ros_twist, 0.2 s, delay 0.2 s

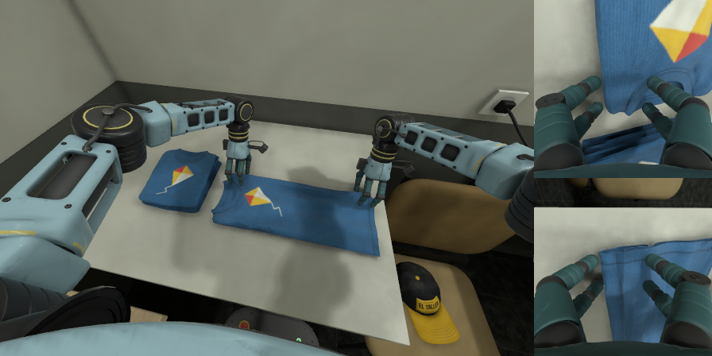R 529 -218 827, -30 0 -95, -95 0 30, 53, tips 18 -35 131, 19 33 131, -19 34 131, -19 -34 131. L 529 192 827, -30 0 -95, -95 0 30, 52, tips 18 35 131, 19 -33 131, -19 -34 131, -19 33 131. Base. Head 11 52. Camera 129 15 1354, 61 12 -79, 20 -98 0

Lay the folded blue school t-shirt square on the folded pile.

right_twist: {linear: {x: 0.032, y: 0.001, z: 0.020}, angular: {x: 0.02, y: -0.40, z: 0.00}}
right_gripper: {position: 0.053}
right_thumb: {thumb_x: 0.000, thumb_y: 0.000, thumb_z: 0.000}
right_index: {index_x: 0.000, index_y: 0.000, index_z: 0.000}
right_middle: {middle_x: 0.000, middle_y: 0.000, middle_z: 0.000}
right_ring: {ring_x: 0.000, ring_y: 0.005, ring_z: -0.001}
left_twist: {linear: {x: 0.032, y: 0.000, z: 0.021}, angular: {x: 0.02, y: -0.40, z: 0.00}}
left_gripper: {position: 0.053}
left_thumb: {thumb_x: 0.000, thumb_y: 0.000, thumb_z: 0.000}
left_index: {index_x: 0.000, index_y: 0.000, index_z: 0.000}
left_middle: {middle_x: 0.000, middle_y: 0.000, middle_z: 0.000}
left_ring: {ring_x: 0.000, ring_y: 0.000, ring_z: 0.000}
cmd_vel: {linear: {x: 0.000, y: 0.000}, angular: {z: 0.00}}
head: {pan: 0.00, tilt: 0.00}
